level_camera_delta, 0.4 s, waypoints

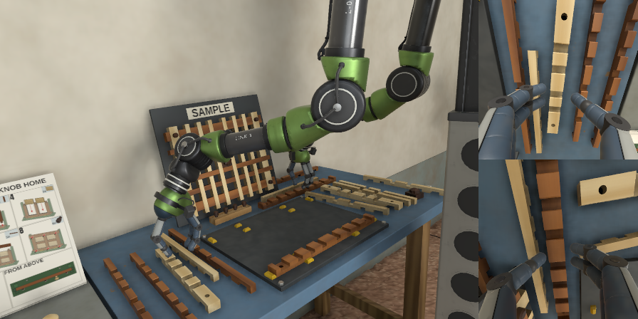R 203 450 1288, 0 100 0, 61 0 -79, 37, tips 0 -27 145, 12 27 147, -12 26 147. L -179 406 762, 0 100 0, -83 0 -56, 38, tips 0 28 145, 12 -26 146, -12 -27 146. Base. Camera 494, -2 25 97, 100 8 0

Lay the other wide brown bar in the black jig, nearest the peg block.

R499522501501501500476t500504501i500491500m500491500 L500500500500500500501t500500500i500500500m500500500 B500500500
